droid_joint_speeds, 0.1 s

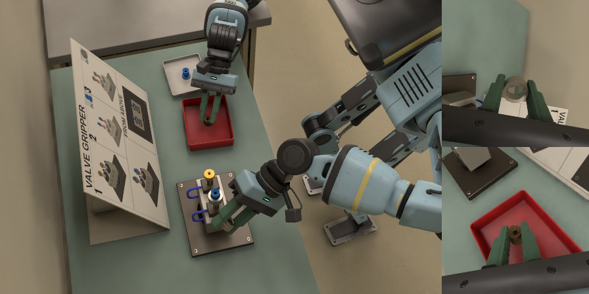R joints 74 27 -52 115 -132 69 9, 519 -4 51, 40 61 -69, 84 -55 0, 18. L joints -20 114 55 120 -126 64 149, 592 371 221, 77 18 -61, 64 -16 75, 32. Torso joints 354. Base. Camera 728 820 1284, -15 -50 -85, -95 30 -1

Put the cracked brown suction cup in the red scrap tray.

[-0.09, 0.02, -0.03, -0.06, -0.05, -0.10, -0.06, 1.00, 0.00, 0.00, 0.00, 0.00, 0.00, 0.00, 0.00, 1.00, 0.000, 0.000, 0.000, 0.00]
